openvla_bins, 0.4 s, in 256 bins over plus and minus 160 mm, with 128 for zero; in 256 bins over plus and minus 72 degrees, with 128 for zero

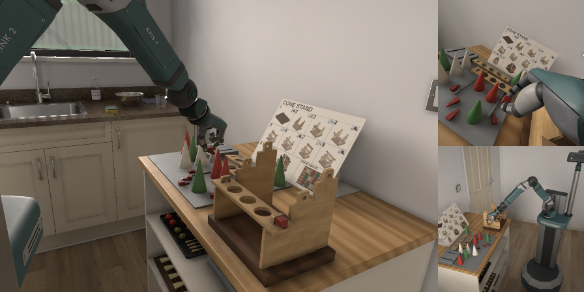R -27 3 941, -13 80 58, 85 -21 48, 5, tips 16 33 124, 16 61 126, 7 44 66. Base. Camera 473, 4 -95 -31

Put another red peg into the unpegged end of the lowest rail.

128 128 128 128 128 128 0 128 128 128 128 128 128 128 128 128 91 128 128
